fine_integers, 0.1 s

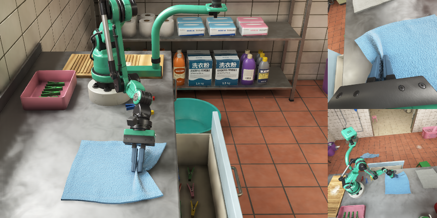R 405 112 17, 72 -7 -69, -10 -100 0, 5. Camera 1176 177 644, -86 0 -51, 1 100 0
40493,11196,1750,28500,-1362,12140,454

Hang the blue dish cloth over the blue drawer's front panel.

40490,11201,2544,28412,-1325,12214,477
